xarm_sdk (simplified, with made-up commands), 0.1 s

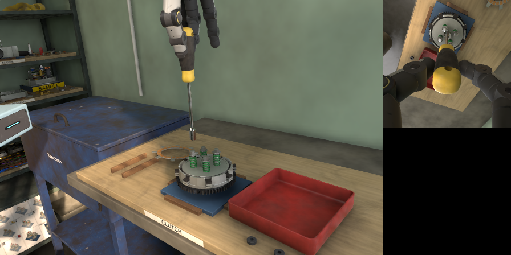R 677 3 341, 0 0 -100, 29 96 0, 26, tips 0 -26 176, 30 100 175, 0 23 178, -30 100 175. Camera 723 -590 371, -7 94 -32, 100 5 -7
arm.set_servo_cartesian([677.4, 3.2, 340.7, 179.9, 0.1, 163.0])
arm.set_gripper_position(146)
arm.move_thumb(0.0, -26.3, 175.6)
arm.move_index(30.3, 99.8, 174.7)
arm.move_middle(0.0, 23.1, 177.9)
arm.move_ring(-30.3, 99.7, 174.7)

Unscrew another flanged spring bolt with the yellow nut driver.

arm.set_servo_cartesian([678.9, 5.0, 339.5, 179.9, 0.1, 142.5])
arm.set_gripper_position(64)
arm.move_thumb(0.0, -12.5, 171.2)
arm.move_index(30.3, 99.5, 174.9)
arm.move_middle(0.0, 1.2, 169.4)
arm.move_ring(-30.3, 99.4, 174.9)
